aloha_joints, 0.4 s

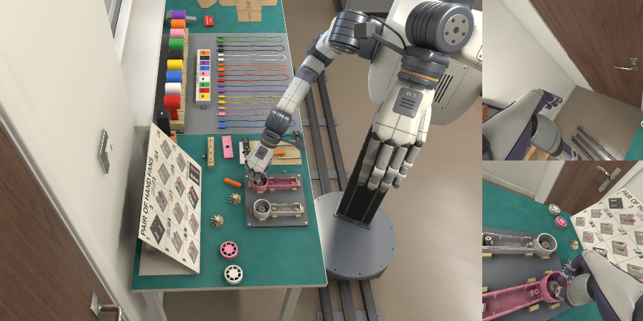R joints -44 16 16 117 17 -40 11, 268 -375 66, 0 1 -100, 97 -23 0, 0, tips 15 36 125, 16 58 125, 6 44 74, -9 40 66, -21 39 60. L joints 126 -3 -83 50 -95 95 -128, 597 -68 758, 0 0 -100, -100 0 0, 96, tips 15 12 123, 21 -106 124, 4 -106 125, -13 -107 122, -28 -104 102. Torso joints 861. Base. Camera 1110 -102 1342, -55 -23 -80, -41 91 2
[2.207, -0.052, -1.446, 0.867, -1.660, 1.659, -2.227, 1.00, 0.015, 0.012, 0.123, 0.021, -0.106, 0.124, 0.004, -0.106, 0.125, -0.013, -0.107, 0.122, -0.028, -0.104, 0.102, -0.763, 0.285, 0.272, 2.036, 0.295, -0.697, 0.188, 0.00, 0.015, 0.036, 0.125, 0.016, 0.058, 0.125, 0.006, 0.044, 0.074, -0.009, 0.040, 0.066, -0.021, 0.039, 0.060, 0.861, 0.000, 0.000, 0.000]

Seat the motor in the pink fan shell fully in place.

[2.207, -0.052, -1.446, 0.867, -1.659, 1.659, -2.227, 1.00, 0.015, 0.012, 0.123, 0.021, -0.106, 0.124, 0.004, -0.106, 0.125, -0.013, -0.107, 0.122, -0.028, -0.104, 0.102, -0.750, 0.280, 0.261, 1.999, 0.289, -0.670, 0.181, 0.00, 0.016, 0.036, 0.125, 0.017, 0.058, 0.126, 0.006, 0.044, 0.074, -0.009, 0.040, 0.066, -0.022, 0.040, 0.059, 0.861, 0.000, 0.000, 0.000]
